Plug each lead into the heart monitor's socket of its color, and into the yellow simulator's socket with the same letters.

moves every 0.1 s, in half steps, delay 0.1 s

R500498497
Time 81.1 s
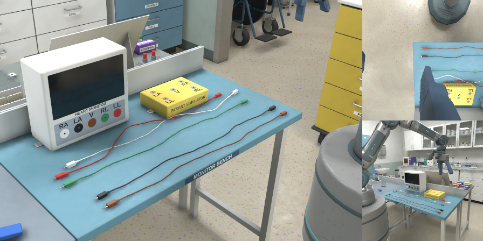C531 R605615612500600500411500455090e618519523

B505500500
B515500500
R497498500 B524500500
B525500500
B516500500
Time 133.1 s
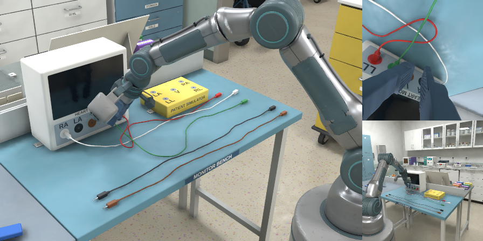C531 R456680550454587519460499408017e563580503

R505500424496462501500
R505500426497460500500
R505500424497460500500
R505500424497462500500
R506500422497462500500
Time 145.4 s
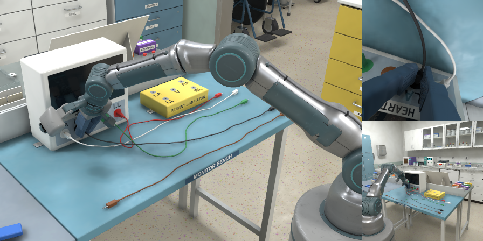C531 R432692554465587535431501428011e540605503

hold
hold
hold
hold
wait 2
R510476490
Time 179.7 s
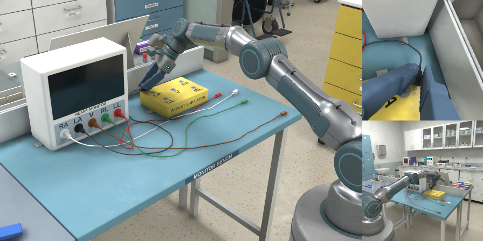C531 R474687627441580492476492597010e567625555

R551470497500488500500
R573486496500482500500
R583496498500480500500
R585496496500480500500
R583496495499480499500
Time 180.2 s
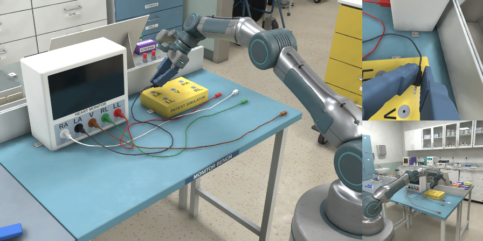C531 R487683627442580485465492593010e574617556

R582498496499480499500
R571504496500482500500
R557510496500484500500
R534514497
R516518498500496497500
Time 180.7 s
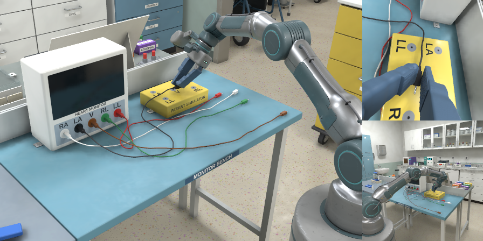C531 R506684626445580476450492586010e583612558

R506512497
hold
hold
R500498497
hold
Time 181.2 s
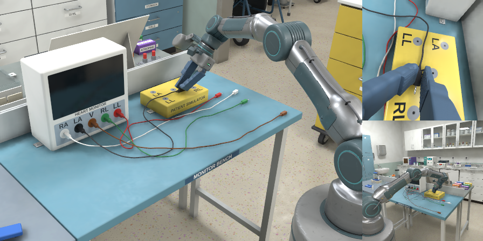C531 R508687626446581475449492585010e583613558

hold
hold
R499498499
hold
hold
hold
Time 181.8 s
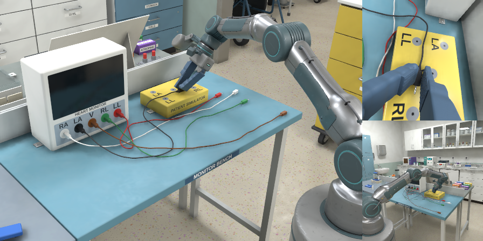C531 R507687626446581475449492585010e583613559

R501498499
R501500499501500501510
R503500497500500500507
hold
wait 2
R500492500508500491500
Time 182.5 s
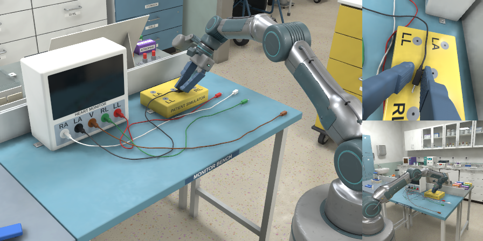C531 R508687626446581475449493585017e583613559

R501488501514500480500
R503488500518500473500
R506492500518502470500
R507492501521502470500
R506492503522502469500
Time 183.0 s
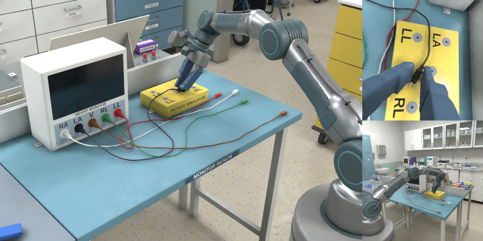C531 R508686627461591484447492585017e579610555

R506492500522502469500
R506492500521502467500
R507492501519502469500
R506492503519502469500
R507490501521502470500
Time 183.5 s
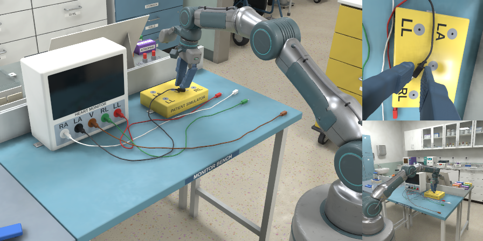C531 R509685628487599502446492584017e572608549

R506488500522502469500
R506488500522502469500
R506490503519502469500
R506490503519502469500
R507490501519502469500
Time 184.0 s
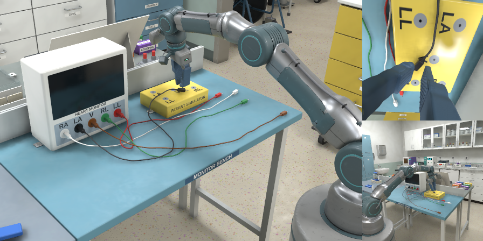C531 R510682628515597520445491583017e563611544

R506488500522502469500
R506486500521502470500
R504490499512500481500
R504496499504500493500
hold
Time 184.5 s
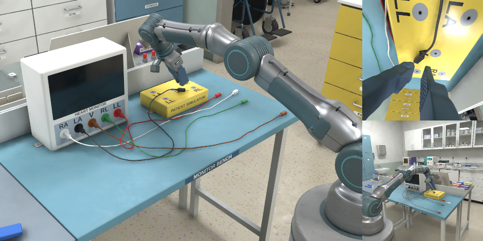C531 R510680629538586534444492583017e555619541

hold
hold
hold
R507496498
hold
hold
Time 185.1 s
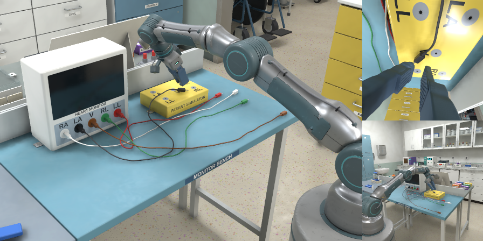C531 R511680629538586534444492583017e554619541

hold
hold
R507496496 B502500500
R510496490 B505501500
R514496486 B508502500
R518498481 B510503500
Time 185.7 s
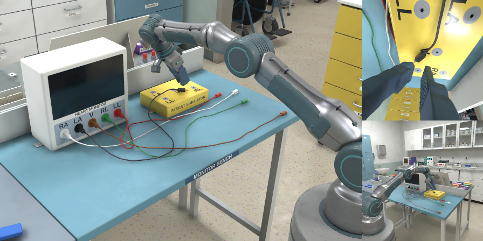C531 R511680629538586534444492583017e555617541

R521498479 B512504500
R522496477 B514504500
R522496477 B514504500
R522496480 B513503500
R520496483 B511503500
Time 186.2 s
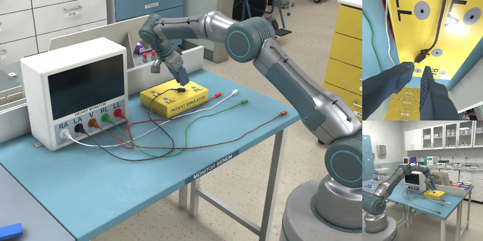C531 R511680629538586534444492583017e554606542

R514496486 B509502500
R510496490 B506502500
R507496493
hold
hold
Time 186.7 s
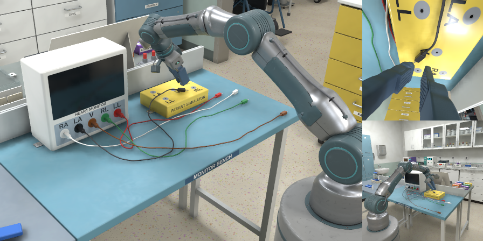C531 R511680629538586534444492583017e553601543

hold
hold
R503502497497512506503
R501504496494524511503
R503508497493530516500
R503508497493530516500
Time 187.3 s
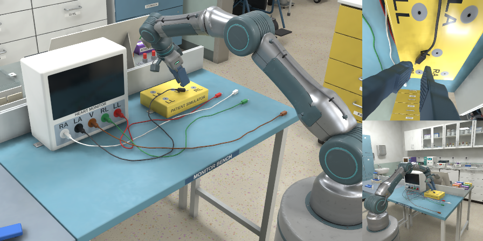C531 R511681628538588530452491587020e553603544

R503506497493530513500
R500506497493528513500
R500504497496518510500
R503500497499506504500
hold
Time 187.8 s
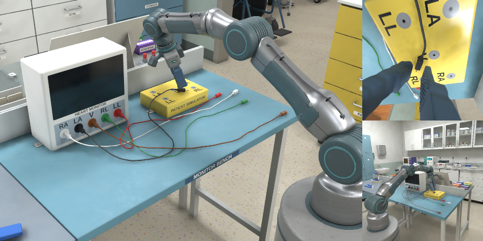C531 R511683628533593516475492596020e554608549

hold
hold
hold
R507506501503502494497
R509516503503502489500
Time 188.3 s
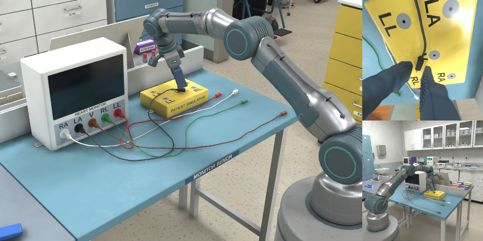C531 R511683628533593516475492596020e554608549

R506520503
R503512500
R504504499
hold
R501500499
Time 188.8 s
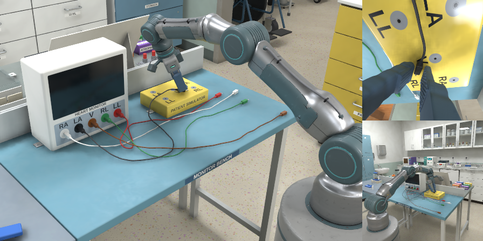C531 R511687629538591517475492597017e552612550

R501498499500500500483
hold
hold
R504498499
hold
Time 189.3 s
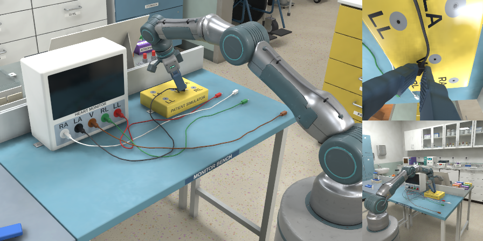C531 R511687629538591517475493597010e552612550

hold
R501480499500502506500
R500462497500502511500
R499458499500504523500
R494468497499506533500
R490474499499508538500
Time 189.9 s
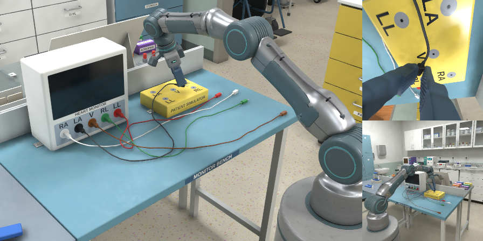C531 R511682628531594516477490597010e555606549

R484474496498506540500
R482476496498506540500
R479478496498506540500
R476482496499506538500
R472484495499506538500
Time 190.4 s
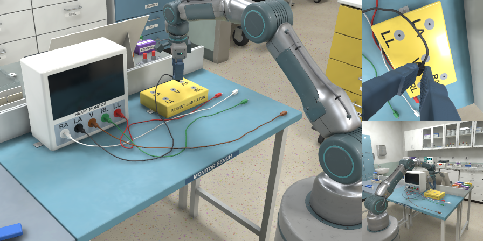C531 R506677628499599514488486598010e566593546

R470488493499508538500
R470488496498508540500
R470490496498506540500
R470490496498506540500
R470494493499506538500
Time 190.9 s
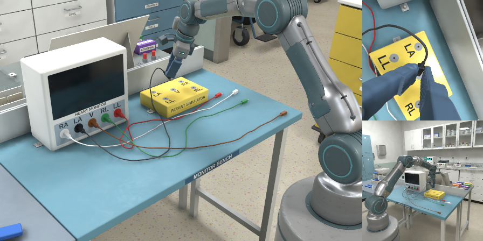C531 R498674627467593514499485599010e573586543

R470494493499506538500
R470498493499506538500
R473502496498506540500
R476506496498506540500
R477510497498506540500
